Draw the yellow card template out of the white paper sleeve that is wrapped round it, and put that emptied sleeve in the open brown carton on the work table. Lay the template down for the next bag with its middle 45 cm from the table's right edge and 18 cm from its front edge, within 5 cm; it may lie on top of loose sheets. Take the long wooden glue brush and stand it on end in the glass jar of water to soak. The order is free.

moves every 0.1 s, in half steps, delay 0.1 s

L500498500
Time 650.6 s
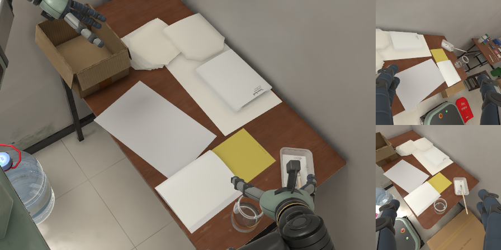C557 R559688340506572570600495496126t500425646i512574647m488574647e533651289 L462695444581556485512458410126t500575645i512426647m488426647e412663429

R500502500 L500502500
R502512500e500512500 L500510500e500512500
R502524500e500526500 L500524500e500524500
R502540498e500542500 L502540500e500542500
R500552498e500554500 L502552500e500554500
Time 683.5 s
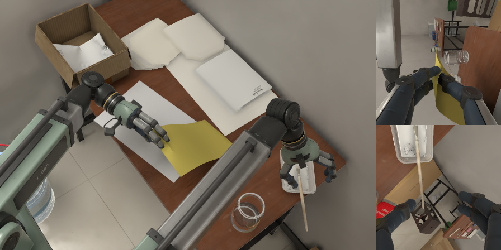C557 R601743369550582473586450506067t500454645i512539643m488539642e555696367 L504738395579513440495599515000t500504647i512495648m488495647e446728409

L509420609503488484500
L505432616503488484500
Rt500499499 L504444622503488484500
L500458626503488484500
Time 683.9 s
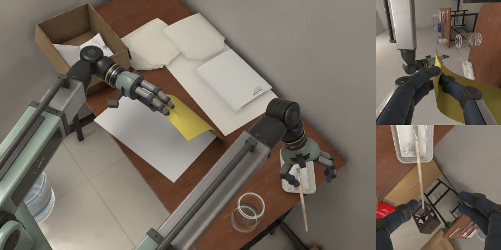C557 R601743369550582473586450506065t500459642i512540643m488540642e555696367 L506725412583507445503599516000t500504647i512495648m488495647e447720422

L498466624503488486500
L497476608503490488500
L498482584502492490500
L498490552500494494500
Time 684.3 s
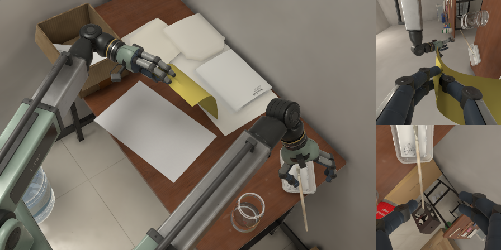C557 R601743369550582473586450506066t500458641i512541642m488541642e555696367 L507719431587501450509598518000t500504647i512495648m488495647e446718438

L499494526
hold
hold
hold
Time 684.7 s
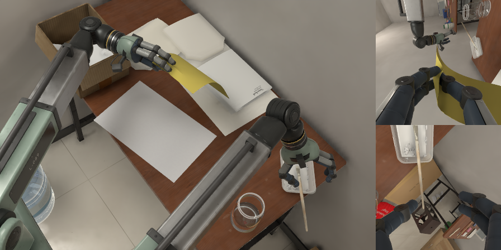C557 R601743369550582473586450506066t500458641i512541642m488541642e555696367 L507718438588499452511598518000t500504647i512495648m488495647e446718443

hold
hold
hold
hold
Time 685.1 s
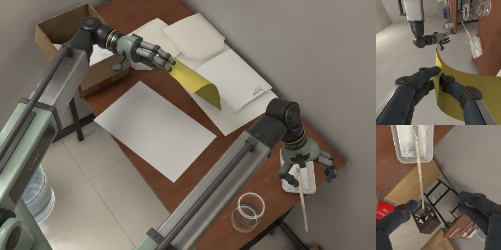C557 R601743369550582473586450506066t500458641i512541642m488541642e555696367 L507718438588499452511598518000t500504647i512495648m488495647e446718443

hold
hold
hold
hold
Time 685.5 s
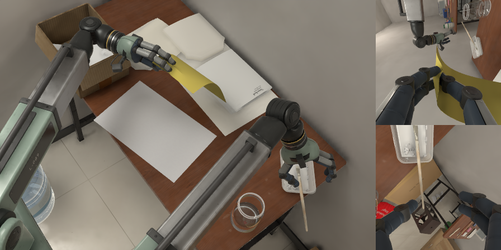C557 R601743369550582473586450506066t500458641i512541642m488541642e555696367 L507718438588499452511598518000t500504647i512495648m488495647e446718443

hold
hold
hold
hold
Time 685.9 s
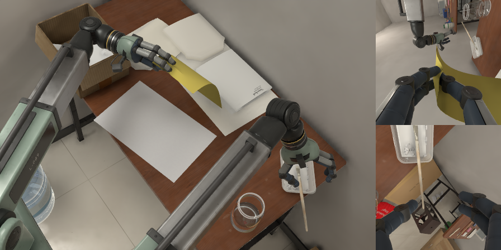C557 R601743369550582473586450506066t500458641i512541642m488541642e555696367 L507718438588499452511598518000t500504647i512495648m488495647e446718443

hold
hold
hold
hold
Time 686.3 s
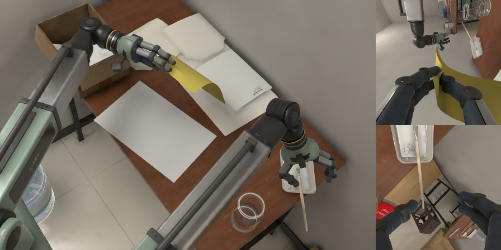C557 R601743369550582473586450506066t500458641i512541642m488541642e555696367 L507718438588499452511598518000t500504647i512495648m488495647e446718443

hold
hold
hold
hold
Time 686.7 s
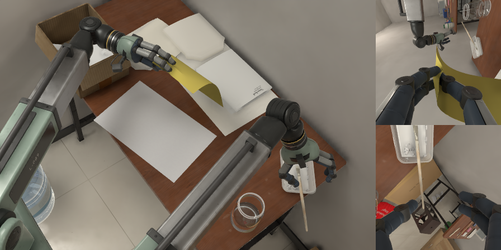C557 R601743369550582473586450506066t500458641i512541642m488541642e555696367 L507718438588499452511598518000t500504647i512495648m488495647e446718443

hold
hold
hold
hold
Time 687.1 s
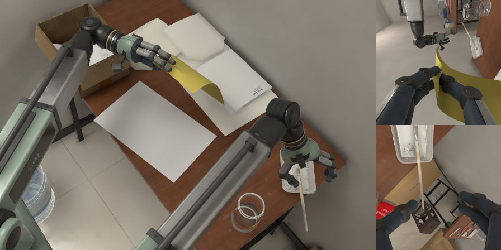C557 R601743369550582473586450506066t500458641i512541642m488541642e555696367 L507718438588499452511598518000t500504647i512495648m488495647e446718443

hold
hold
hold
hold
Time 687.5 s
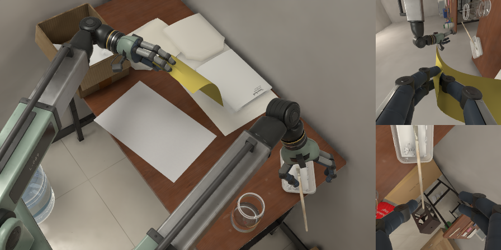C557 R601743369550582473586450506066t500458641i512541642m488541642e555696367 L507718438588499452511598518000t500504647i512495648m488495647e446718443

hold
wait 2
Rt500501500i500499499m500499499 L498500502
Rt500507495i500488488m500488488 L489508512
Rt500512488 L477520521498500500500
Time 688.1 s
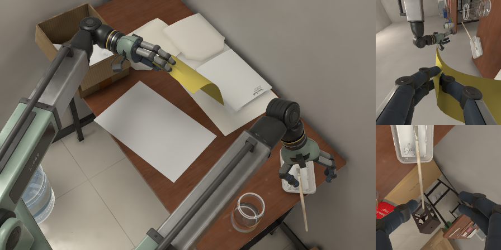C557 R601743369550582473586450506065t500458641i512541642m488541642e555696367 L507718438588499452511598518000t500504647i512495648m488495647e446718443

Ri500490490m500490490 L467548515496500502500
Rt500507492i500499496m500499496 L458574498494502506500
Ri500498499m500498499 L447590472489504514500
Rt500501500i500499500m500499500 L438594447487504523500
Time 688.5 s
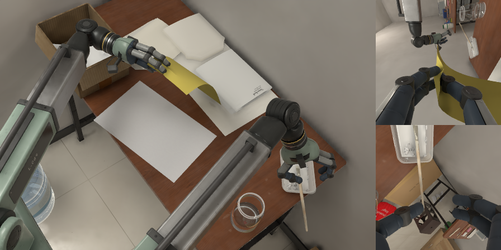C557 R601743369550582473586450506041t500470630i512528631m488528631e555696367 L502724441588499452510598516000t500504646i512495648m488495647e442724446

Rt500494507i500496500m500496500 L435598435485506531500
Rt500497504i500499500m500499500 L433600431486506535500
Rt500502499 L437604435492504538500
L441610439498504540500
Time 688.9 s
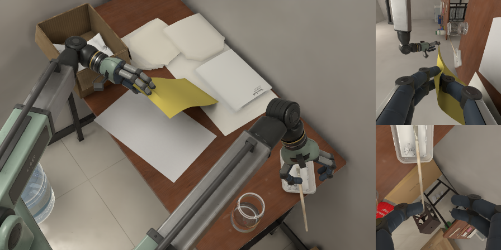C557 R601743369550582473586450506042t500467634i512526630m488526630e555696367 L492740432586507450497600509000t500504646i512495648m488495647e434733438

L448612446504502542500
L454614452510502543500
L462610462516500539500
L469604471520500535500
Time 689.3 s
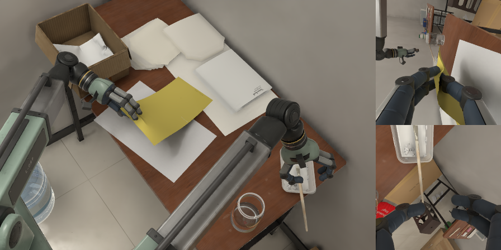C557 R601743369550582473586450506038t500472630i512527630m488527630e555696367 L483759423582526449475596509000t500503646i512495648m488495647e429738430

L481588481521500527500
L487570487519502521500
L492542494513502513500
L496522496
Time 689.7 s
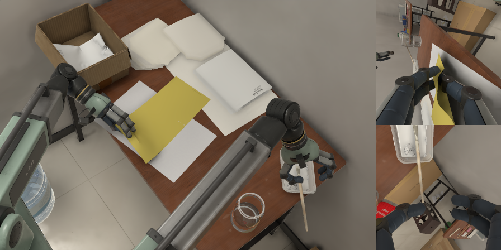C557 R601743369550582473586450506038t500472630i512527630m488527630e555696367 L479775420577544453460590519000t500503646i512494648m488495647e428742424

L500506498
hold
hold
hold
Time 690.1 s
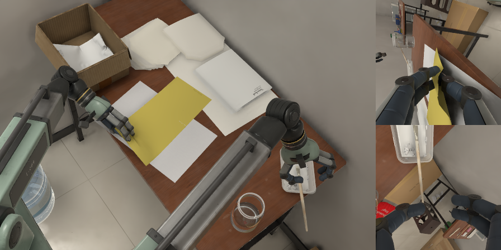C557 R601743369550582473586450506038t500472630i512527630m488527630e555696367 L478778419575548454458588522000t500503646i512494648m488495647e428742423

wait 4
R500506498 Lt500490495i500511495m500508496
R500514496 Lt500499497i500503497m500501498
R498528494 Lt500510499i500494498m500493499
R498538490 L498498498t500513500i500491499m500491500
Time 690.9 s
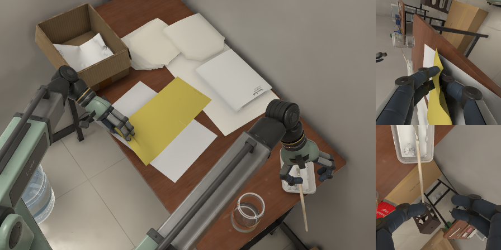C557 R601744369550582473586450506038t500472630i512527630m488527630e555697367 L478778419575548454458588522000t500504645i512494648m488494646e428742423

R499552488 L482498495t500513500i500490499m500490500
R499562486 L462494492i500493500m500494501
R497568486 L440482497500498500500t500503500i500497500
R497570486 L426466507500496500500
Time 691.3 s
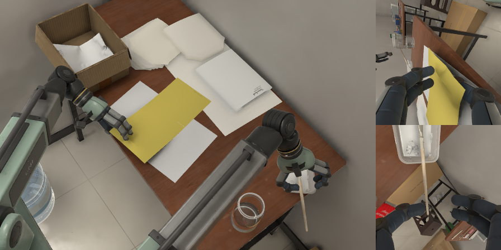C557 R601753367550582473586450506038t500472630i512527630m488527630e554703365 L475777419575548454458588522016t500517645i512485647m488485647e426742423

R497564486 L421444526500492500500t500499500
R497556488 L424426543500490500500t500499500m500501500
R498544490 L438428545500490500500
R498532492 L452440538500492500500
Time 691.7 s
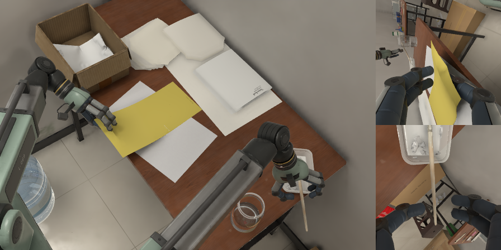C557 R600763365550582473586450506038t500472630i512527630m488527630e553712363 L463769423577548458457588521015t500517645i512484647m488485647e416736424

L471462525
R500508498
L496490504
hold
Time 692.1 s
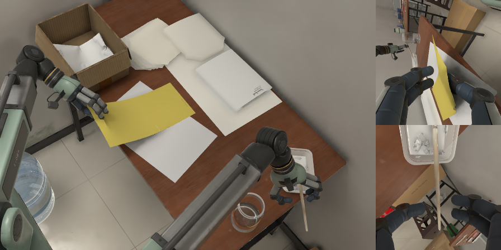C557 R600766365550582473586450506038t500472630i512527630m488527630e553716362 L458763428578548460456588519015t500517645i512484647m488485647e411730427

hold
hold
Lt500495500i500505500m500506500
hold
Li500505500m500506500
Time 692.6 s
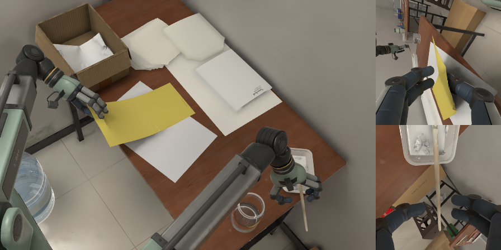C557 R600766365550582473586450506038t500472630i512527630m488527630e553716362 L458763427578548460456588519011t500515645i512486647m488487647e410730427

Lt500495500i500506500m500506500
Lt500495500i500505500m500506500
Li500506500m500506500
Lt500495500i500506499m500506499
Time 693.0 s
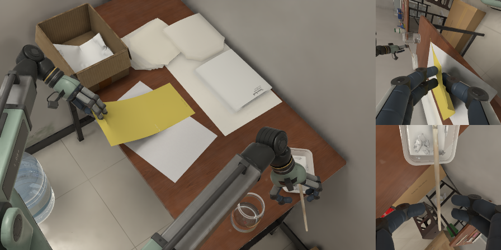C557 R600766365550582473586450506038t500472630i512527630m488527630e553716362 L458763427578548460456588519000t500509645i512492647m488494647e411730427

Lt500495500i500506499m500505499
Li500506499
Lt500497498i500502499
L504490500500500498500t500492496i500506497m500508496
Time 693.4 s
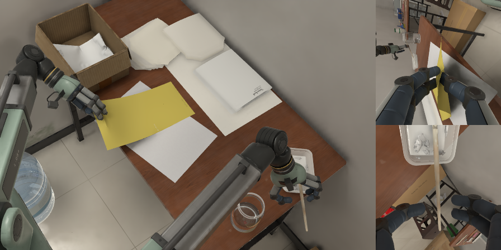C557 R600766365550582473586450506038t500472630i512527630m488527630e553716362 L458763427578548460456588519000t500508647i512495647m488495648e411730427

L514478503500500494500t500488494i500509496m500512495
L528456507499500488500t500486494i500510496m500512495
L544432512497498480500
L557414519497498474500
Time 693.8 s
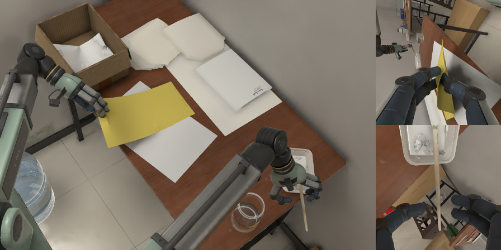C557 R600766365550582473586450506038t500472630i512527630m488527630e553716362 L461759428580545459460590519000t500507646i512497647m488497647e411729428

L567402521497498470500
L573400523495498468500
L579400526495498468500
L581404528495498468500
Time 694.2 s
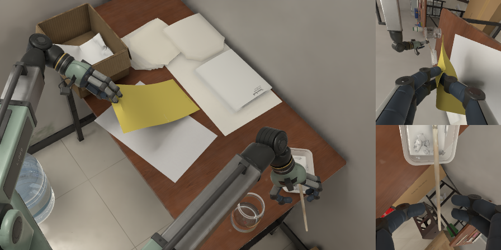C557 R600766365550582473586450506038t500472630i512527630m488527630e553716362 L472744432586531460474595517000t500507646i512497647m488497648e416724431

L587408530496498466500
L591414534496498466500
L596422536496498466500
L602432537495498468500
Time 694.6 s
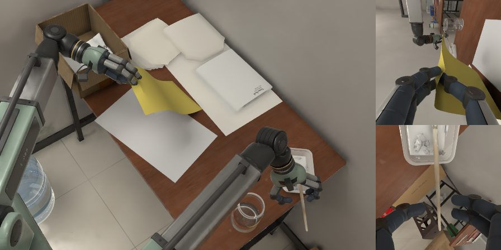C557 R600766365550582473586450506038t500472630i512527630m488527630e553716362 L486729436590514460491599514000t500507646i512497647m488497647e425720436

L604444539495496470500
L597458534497496474500
L581470530497498480500
L557482519499498486500
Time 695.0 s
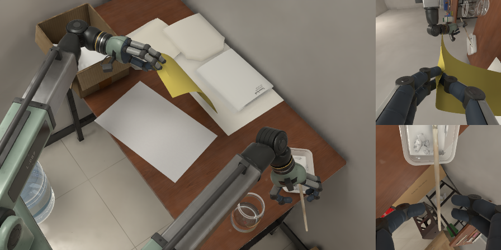C557 R600766365550582473586450506038t500472630i512527630m488527630e553716362 L502720442592499460507599512000t500507646i512497647m488497647e438720442

hold
L514496503
hold
hold
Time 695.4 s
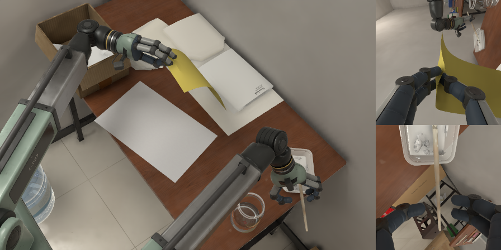C557 R600766365550582473586450506038t500472630i512527630m488527630e553716362 L507718444592494461511599511000t500507646i512497647m488497647e444721444

L500498500
hold
hold
hold
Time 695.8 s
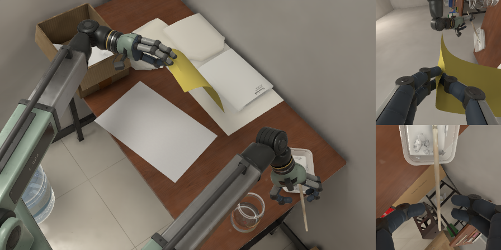C557 R600766365550582473586450506038t500472630i512527630m488527630e553716362 L507718444592494461511599511000t500507646i512497647m488497647e444721444

hold
hold
hold
hold
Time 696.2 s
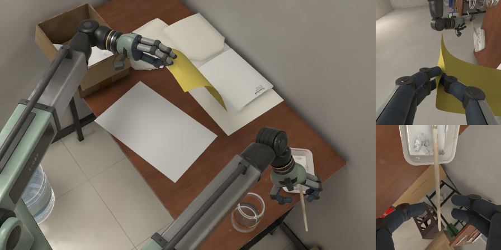C557 R600766365550582473586450506038t500472630i512527630m488527630e553716362 L507718444592494461511599511000t500507646i512497647m488497647e444721444

hold
hold
hold
hold
